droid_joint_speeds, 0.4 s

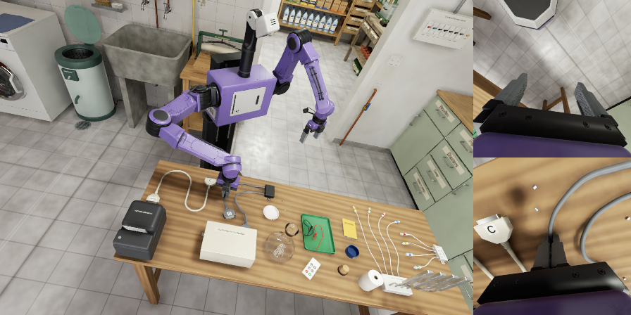R joints 104 64 64 112 -62 -90 116, 466 -280 853, 0 0 -100, 68 73 0, 7. L joints 170 -9 -8 129 29 -51 -5, 391 274 965, 0 0 -100, 0 100 0, 94. Torso joints 705. Base. Camera 980 -683 1790, -54 44 -72, 49 86 16

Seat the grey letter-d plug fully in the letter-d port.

[0.07, 0.09, -0.07, 0.09, -0.02, 0.02, 0.60, 1.00, 0.00, 0.00, 0.00, 0.00, 0.00, 0.00, 0.00, 0.00, 0.001, 0.000, 0.000, 0.000]
